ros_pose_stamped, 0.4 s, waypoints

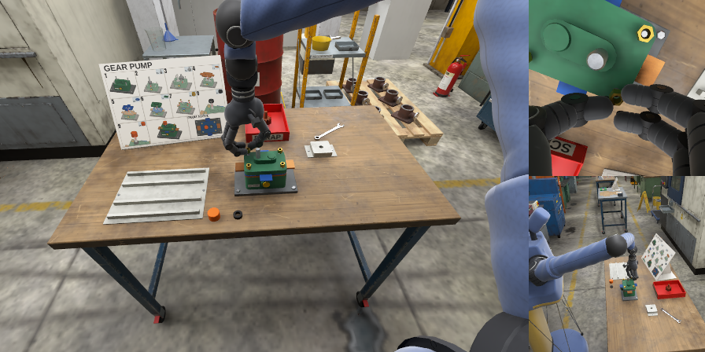R 736 -94 104, 0 0 -100, -20 98 0, 4, tips 0 -15 159, 15 13 160, -15 8 159. Base. Head -12 45. Camera 137 -22 587, 69 -15 -71, -21 -98 0
pose: {position: {x: 0.7364, y: -0.0940, z: 0.1042}, orientation: {x: -0.101, y: 0.995, z: 0.002, w: 0.001}}
gripper: {position: 0.0035}
thumb: {thumb_x: 0.0000, thumb_y: -0.0154, thumb_z: 0.1586}
index: {index_x: 0.0152, index_y: 0.0135, index_z: 0.1604}
middle: {middle_x: -0.0152, middle_y: 0.0077, middle_z: 0.1589}
base: {forward: 0.0000, left: 0.0000, turn_left: 0.000}
head: {pan: -0.213, tilt: 0.779}

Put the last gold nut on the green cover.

pose: {position: {x: 0.7372, y: -0.0939, z: 0.0964}, orientation: {x: -0.101, y: 0.995, z: 0.002, w: 0.002}}
gripper: {position: 0.0000}
thumb: {thumb_x: 0.0000, thumb_y: -0.0117, thumb_z: 0.1565}
index: {index_x: 0.0152, index_y: 0.0084, index_z: 0.1581}
middle: {middle_x: -0.0152, middle_y: 0.0079, middle_z: 0.1588}
